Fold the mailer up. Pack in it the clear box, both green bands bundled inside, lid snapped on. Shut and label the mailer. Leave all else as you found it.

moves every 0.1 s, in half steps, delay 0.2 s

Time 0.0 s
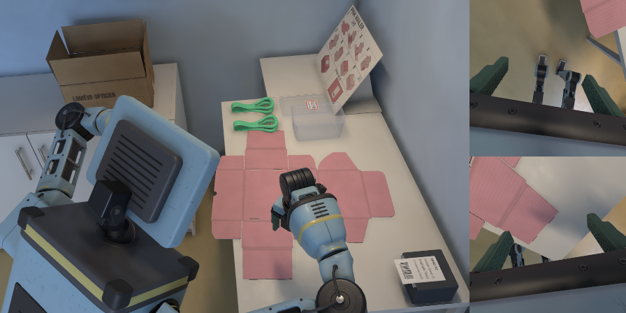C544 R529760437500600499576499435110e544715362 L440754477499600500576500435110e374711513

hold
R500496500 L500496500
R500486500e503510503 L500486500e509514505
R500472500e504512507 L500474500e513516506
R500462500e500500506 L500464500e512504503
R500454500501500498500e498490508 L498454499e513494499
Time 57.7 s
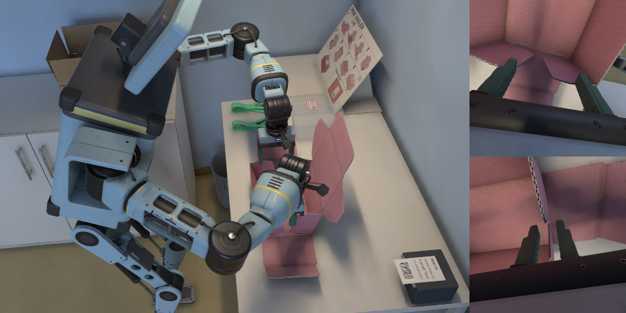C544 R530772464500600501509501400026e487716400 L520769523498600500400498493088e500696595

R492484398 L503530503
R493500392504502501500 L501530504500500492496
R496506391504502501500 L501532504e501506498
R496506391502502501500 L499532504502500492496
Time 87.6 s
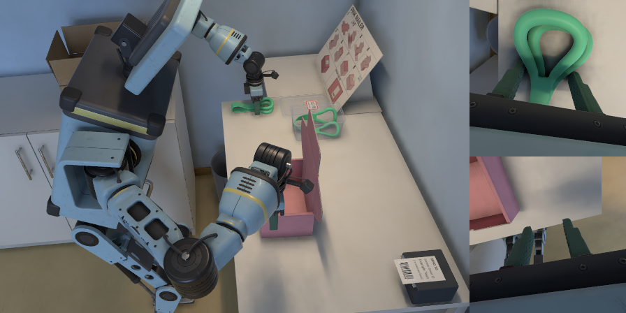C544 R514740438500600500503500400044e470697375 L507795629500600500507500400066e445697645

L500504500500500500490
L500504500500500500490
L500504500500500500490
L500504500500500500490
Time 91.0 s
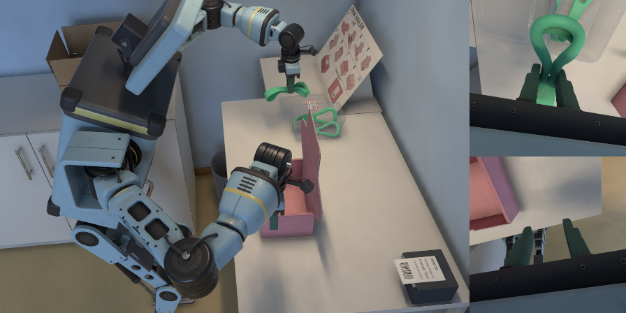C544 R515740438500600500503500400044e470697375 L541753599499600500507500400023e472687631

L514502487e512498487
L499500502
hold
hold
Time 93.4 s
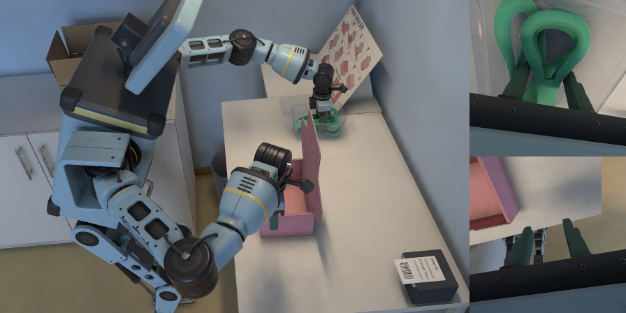C544 R515740438500600500503500400044e470697375 L567787590500600500505500400050e496706601

hold
hold
L500474500
L500444500
L498416501
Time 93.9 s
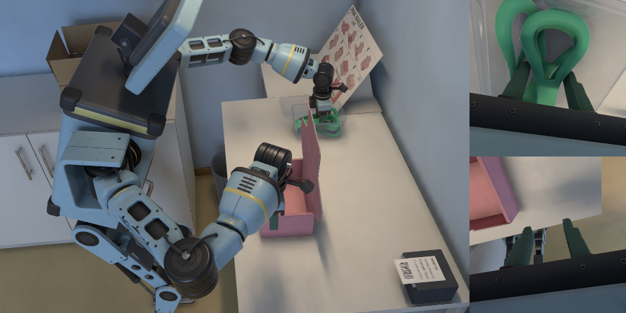C544 R515740438500600500503500400044e470697375 L567786590500600500505500400050e496705601

L493410509500500500526
L481424538
L464452567500498500500e464466560
L455478585e454476566
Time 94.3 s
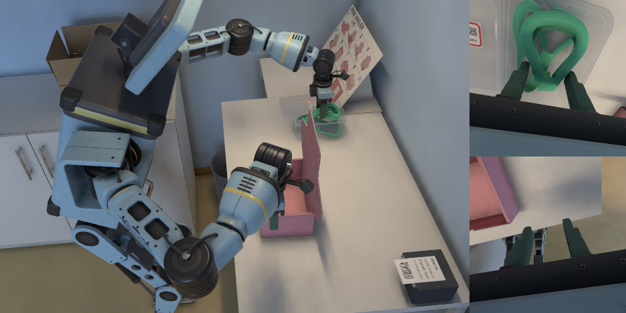C544 R515740438500600500503500400044e470697375 L567771591500600500505500400060e494697607

L454494589
L453500591
L453502591500498500500
L454512589
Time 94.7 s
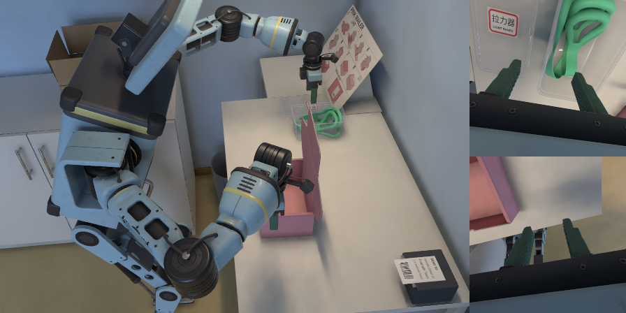C544 R514740438500600500503500400044e470697375 L557764609500600500506500400076e481692623

L458528582
L472558554e481516515
L487580525
L498556506
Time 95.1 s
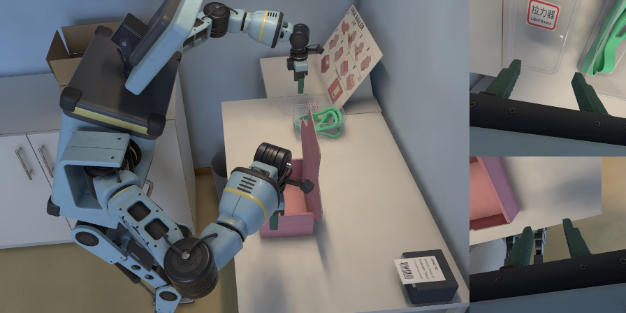C544 R514740438500600500503500400044e470697375 L548768627501600500507500400076e473695631

L500520500
hold
hold
L528518504
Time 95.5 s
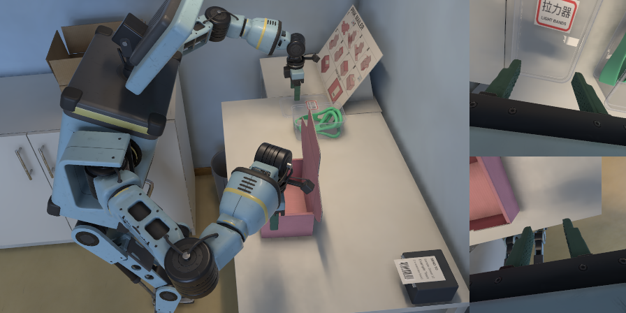C544 R515740438500600500503500400044e470697375 L547778629500600500507500400076e474697630

L556534508
L557554506
L538572505502502501500
L520572504
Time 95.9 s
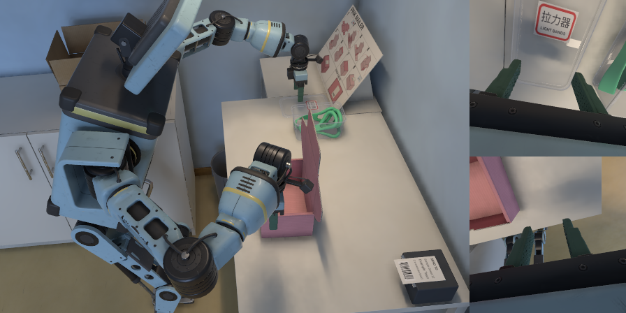C544 R514740438500600500503500400044e470697375 L552781630500600500507500400076e480701624

L508552502500500500534
L502528501
hold
hold
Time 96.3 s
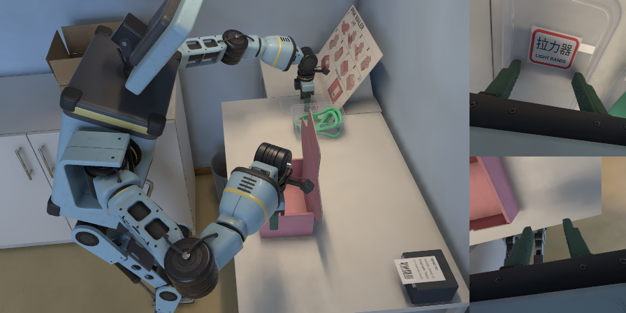C544 R515740438500600500503500400044e470697375 L558795631500600500506500400083e488712611

hold
hold
hold
hold
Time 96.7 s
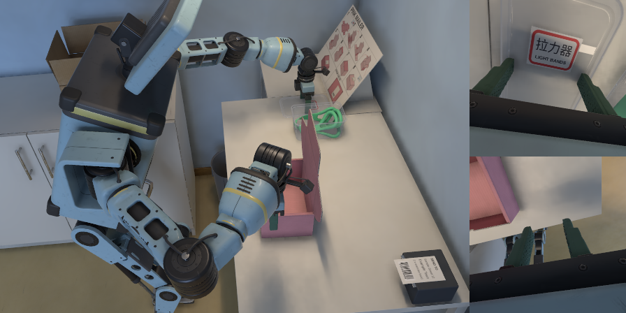C544 R514741437500600500503500400044e470697375 L558795630500600500507500400095e489713610

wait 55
L498492499
L498468499
L499430502
L500406500
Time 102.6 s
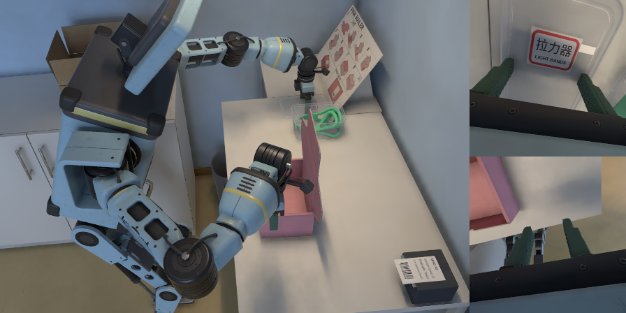C544 R514741437500600500503500400044e470697375 L558794630500600500506500400095e488712612

L500396500
L498400493500502500500
L496416472
L491436443
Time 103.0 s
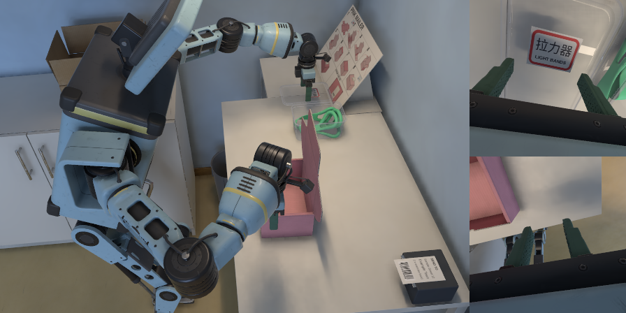C544 R514740438500600500503500400044e470697375 L558773630500600500506500400095e483699621

L488466420e490470512
L486492404
L484506396
L484506396
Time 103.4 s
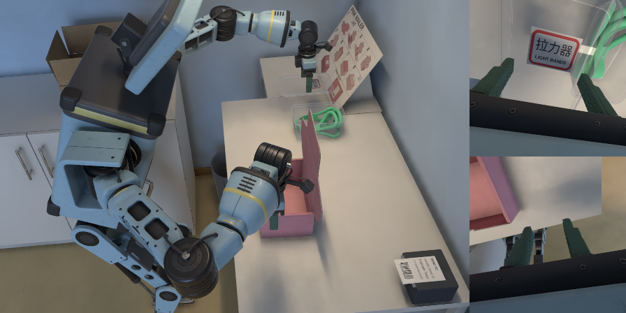C544 R514740438500600500503500400044e470697375 L556762620500600500506500400095e480693624

L485504398
L486504404
L490504439e512494487
hold
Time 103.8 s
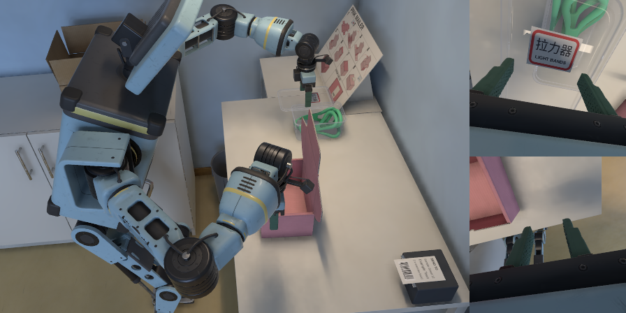C544 R515740438500600500503500400044e470697375 L553763598500600501506501400095e482692623

L501500498
hold
hold
hold
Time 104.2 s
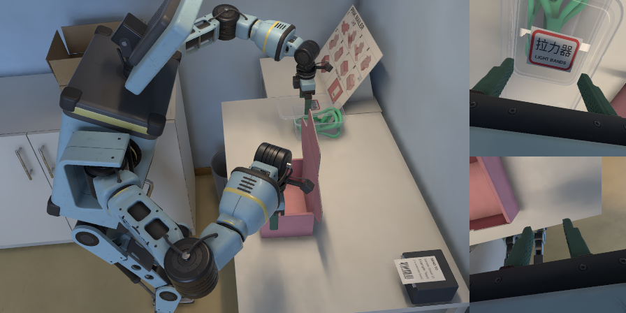C544 R515740438500600500503500400044e470697375 L552764590500600501506501400095e483692621

hold
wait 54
L506500502
L535500502
L564506502
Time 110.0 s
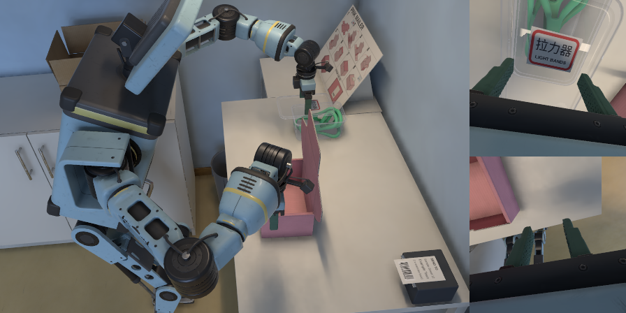C544 R515740438500600500503500400044e470697375 L552764590500600500506500400095e483692621

L564528502
L543548502500502500500
L522544502
L508526502
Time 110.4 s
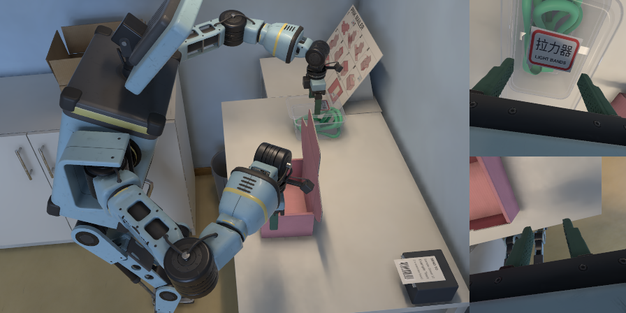C544 R515740437500600500503500400044e470697375 L562766590500600500506500400095e490695613

L502518501
L500518500
hold
L500504500
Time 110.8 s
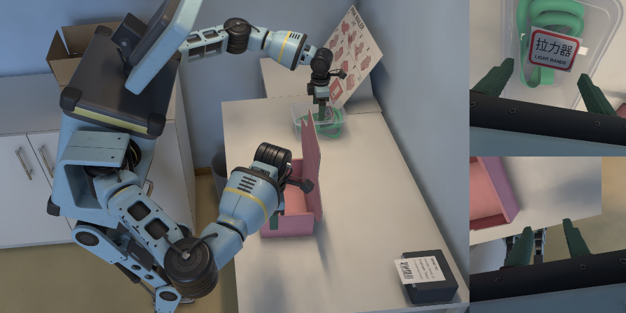C544 R514740438500600500503500400044e470697375 L565773591500600500505500400095e492699609

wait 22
L498512499
L498520499
L498528499
L498534499
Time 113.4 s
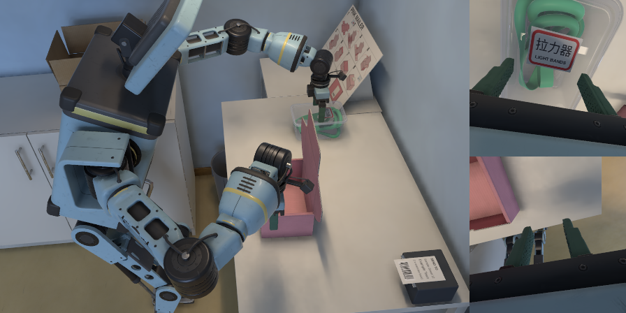C544 R514740438500600500503500400044e470697375 L565774591500600500505500400095e493700609

L500534500
hold
hold
L500530500
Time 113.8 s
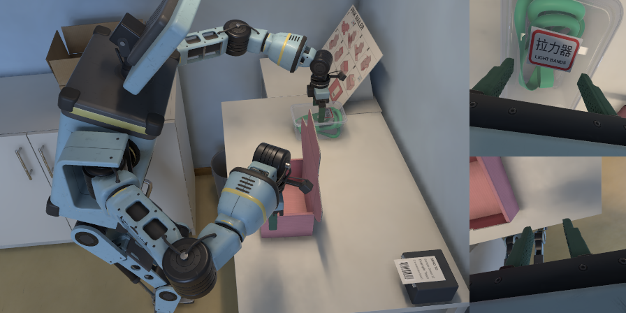C544 R514740437500600500503500400044e470697375 L565774591500600500505500400095e493700608

L498514499e501496502
L498494499
L498470499
L500452500
L498462499
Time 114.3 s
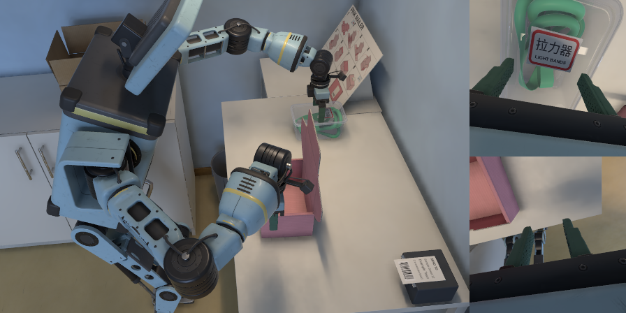C544 R515741438500600500503500400044e470697375 L565774591500600500505500400095e493699609

hold
hold
L502500501
hold
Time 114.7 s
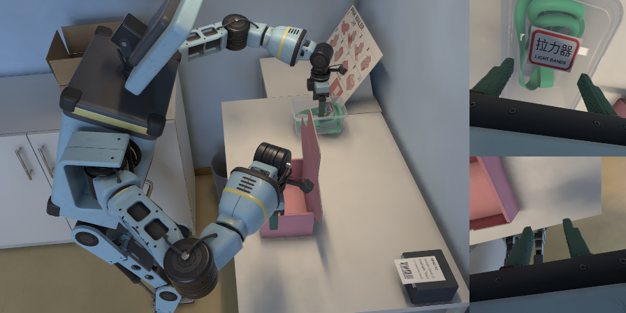C544 R514740437500600500503500400044e470697375 L565767591500600500505500400095e492696610

hold
hold
hold
hold
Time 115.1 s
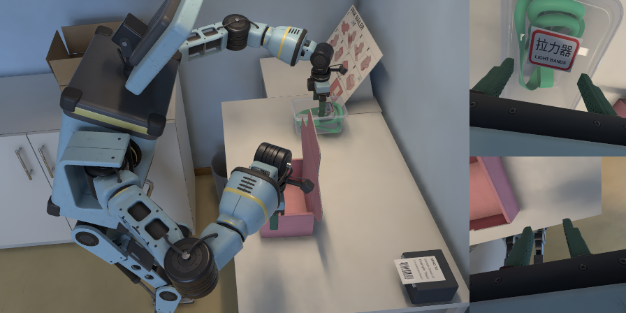C544 R515740438500600500503500400044e470697375 L565767591500600500505500400095e492696610

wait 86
L500452500
L498408499500502500500
L485390496500520500500e482444520
L461406491500540500500
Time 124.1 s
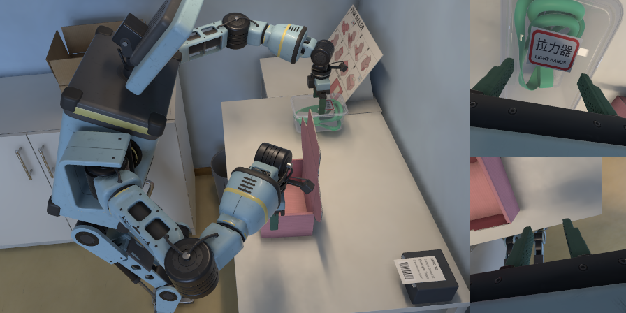C544 R515740438500600500503500400044e470697375 L565761591500600500505500400095e492695610

L435430486500554500500
L412460481502560501500
L399482475500562500500
L395494474500564500500e443492554
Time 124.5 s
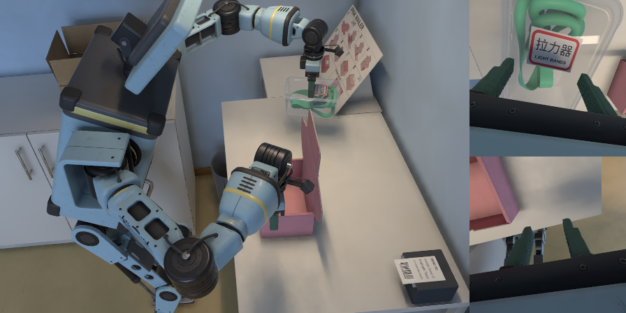C544 R515741438500600500503500400044e470697375 L555744588500600500474500403095e486685618

L393500474500564500500
L394500472500562500500
L398500463502562501500
L407502448501562502500
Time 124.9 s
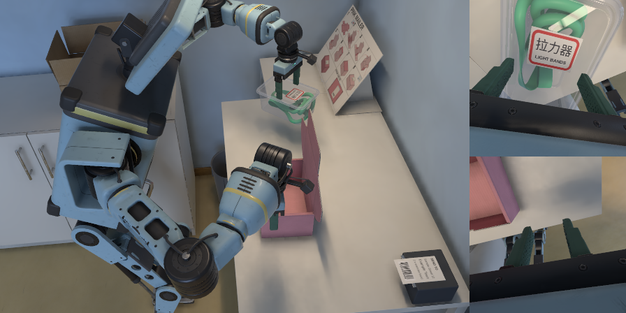C544 R515740438500600500503500400044e470697375 L532742583501600500433500426095e473684630

L427500427499562502500
L449502408499562502500e534490474
L474500395500564500500e560484451
L494500390500558500500e573484434
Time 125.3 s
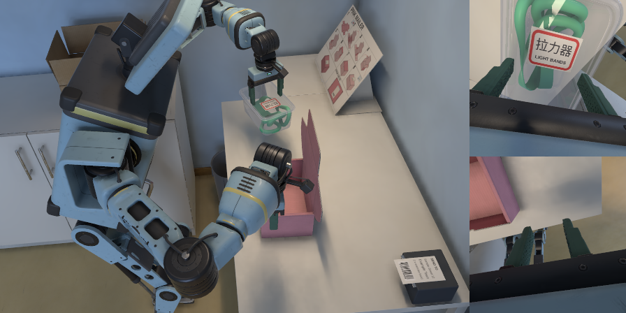C544 R514740438500600500503500400044e470697375 L514742570500600500407500464095e468685633

L503500388499536502500e573484427
L504500391
L505498389498502499500
L504500397
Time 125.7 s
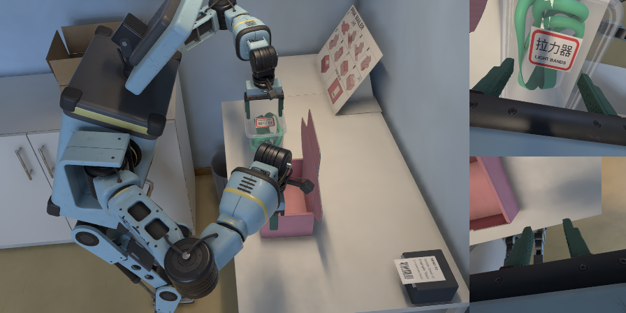C544 R515740438500600500503500400044e470697375 L513742547500600501400500497095e483681620

L504498437
L500498477
hold
hold
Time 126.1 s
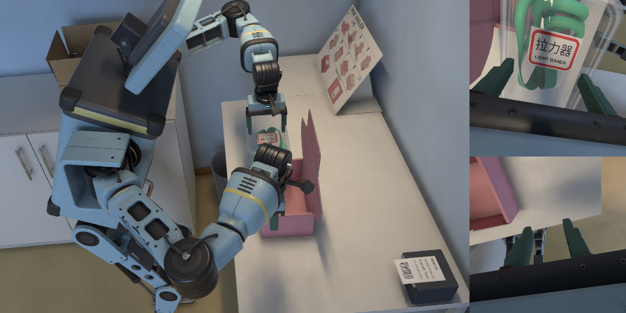C544 R515741437500600500503500400044e470697375 L514742530500600501400500497095e494680604

hold
hold
hold
hold
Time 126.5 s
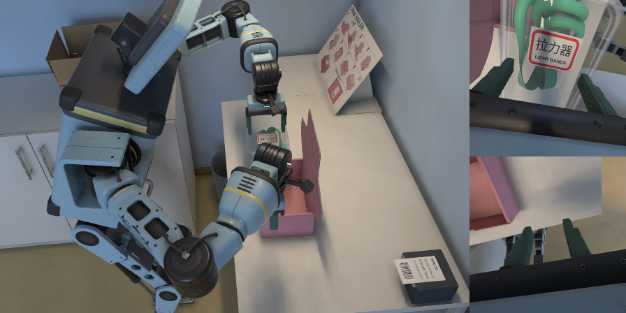C544 R515740438500600500503500400044e470697375 L514742530500600500400500497095e494680604

hold
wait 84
L511500455e520494458
L521502410499500498500e537490415
L524504388501500496500
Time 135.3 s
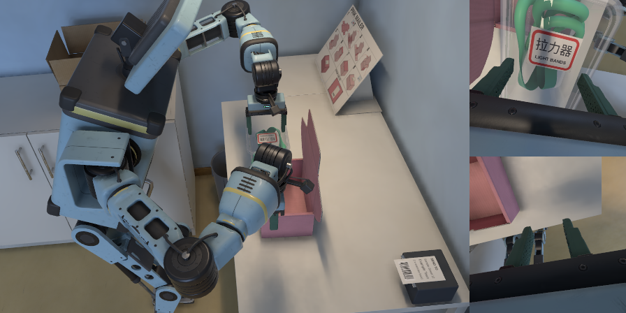C544 R515740438500600500503500400044e470697375 L514742530500600500400500497095e494680604

L525502391
L523510396499500496500
L523520405
L520556439499498496500e511528439
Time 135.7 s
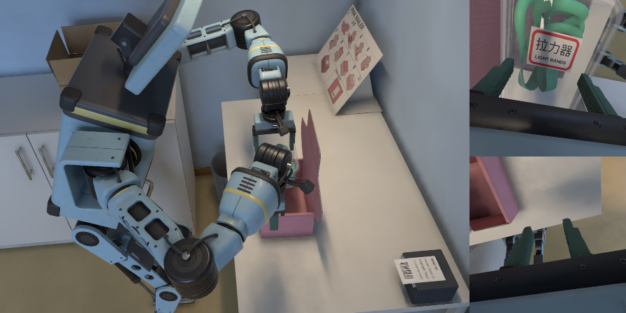C544 R515740437500600500503500400044e470697375 L520743506502600501400502497095e502680584

L517588476499498496500e508542473
L513596499e505548491
L510584503e502544492
L506566502
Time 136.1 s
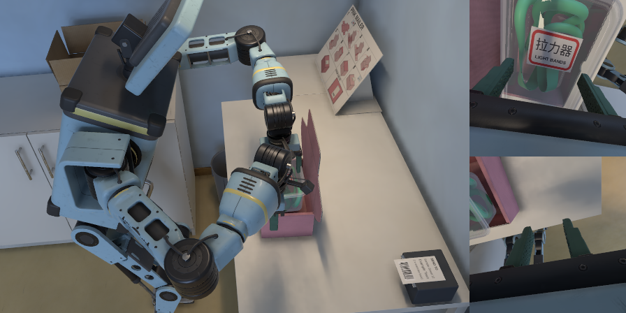C544 R515741437500600500503500400044e470697375 L524757496505600501400505496095e505686570

L502556501
L502538501499500502500
L501526502499500504490
L502512501498500506490
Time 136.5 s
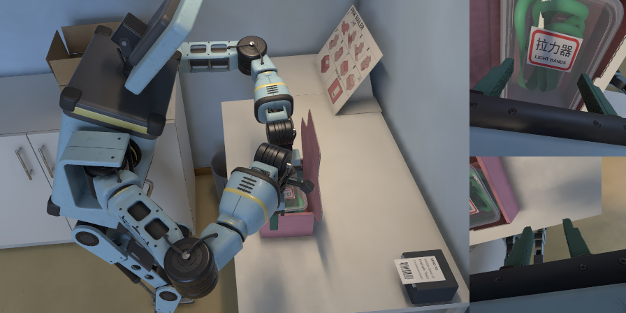C544 R515740437500600500503500400044e470697375 L524771496505600500400505496095e505694568

L500504500500500506490
L500502500501500504493
hold
hold
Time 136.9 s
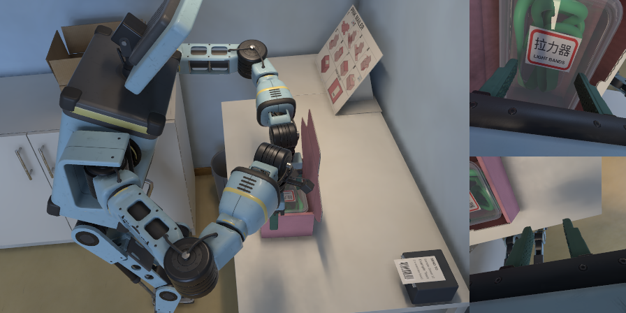C544 R515740438500600500503500400044e470697375 L525773496500600500400500496085e505697568

hold
hold
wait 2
R516484517500460500500 L491454504
R532470534500420500500 L482412513e500446529
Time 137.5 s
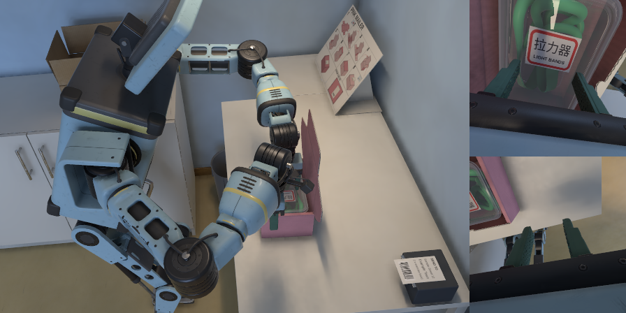C544 R515740438500600500503500400044e470697375 L525773496500600500400500496078e505698567

R540464543501404498500 L484404541e496438551
R541468539499402498500 L489422568499500502466e488448569
R548472535499402498500 L497428582e482460584
R554482528498402499500 L499436589500502500500e477468587
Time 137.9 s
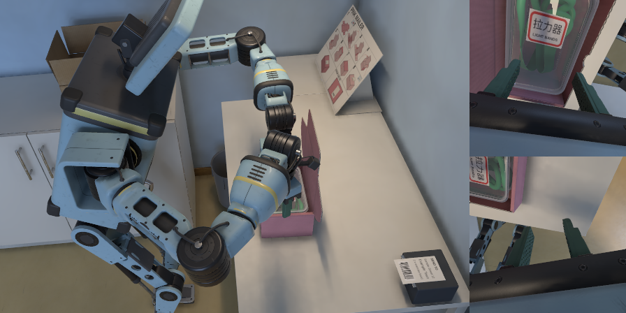C544 R522734445500600500563500422044e479694383 L522755504500600500400500496076e504686578

R561492520498402499500 L501442592e471470585
R567494513501406498500 L503436590e464466581
R577502507500430500500 L503438592
R579506506498456499500 L510444588
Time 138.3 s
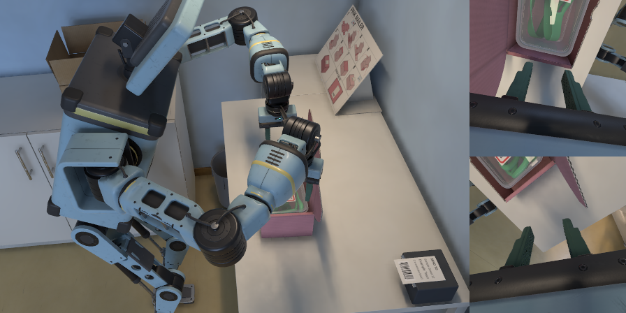C544 R535731450500600500599500483044e486692393 L522741523500600499400500497044e498679597

R553506505499478498500 L537456573
R518500501501494498500 L569468555
L592486528
L598500507e525504457
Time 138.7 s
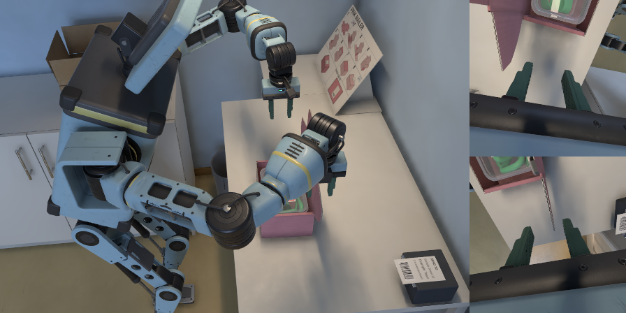C544 R546732451500600500600500503044e490692400 L530731540500600499400500497044e492677607

L565506498e518500466
L525502499
R500498500
L498500499
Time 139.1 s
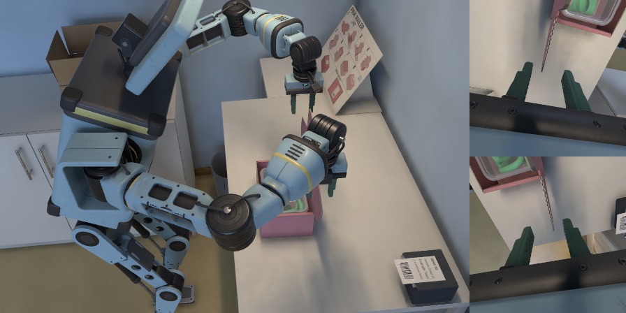C544 R546732451500600500600500503044e490692400 L543732540499600500400499497044e495677601

hold
hold
L501502498
R502500501
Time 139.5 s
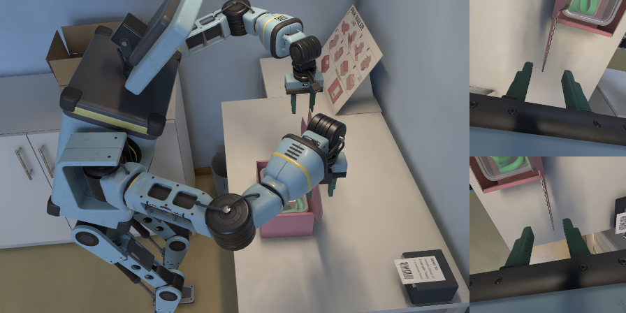C544 R546732451500600500600500503044e490692400 L543731540500600500400500497044e495677601

L501500498
hold
hold
hold
R504528501 L506528500
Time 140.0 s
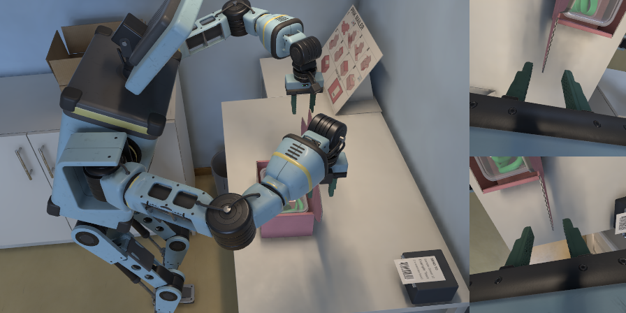C544 R547732451500600500600500503044e490692400 L543732540500600500400500497044e496677600

R508554500500500500486 L510554501500502500486
R508562500 L508562500
R504548501 L504550499
R500530500 L500530500
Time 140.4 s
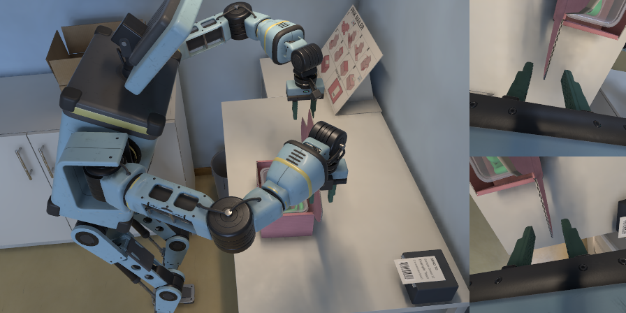C544 R547739451500600500600500503033e490695400 L544739540500600500400500498036e496680600

R498510499
hold
R500500500500500500470 L500500500500500500470
hold
